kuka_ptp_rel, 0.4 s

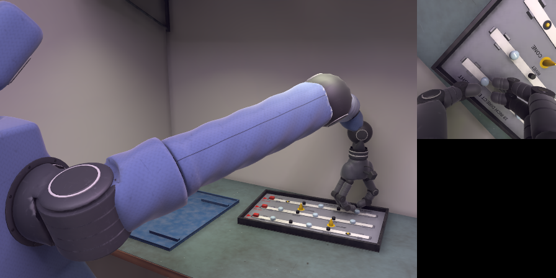R joints 109 34 -136 52 -71 33 -25, 968 -566 29, 0 0 -100, -66 75 1, 17, tips 0 -21 158, 15 19 160, -15 19 160. Torso joints 540. Base. Camera -411 -719 635, 86 44 -26, 44 -90 -3

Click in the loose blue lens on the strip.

PTP_REL {A1 -0.52, A2 1.44, A3 1.10, A4 2.62, A5 0.87, A6 -2.06, A7 1.49}
GRIP(17.0)
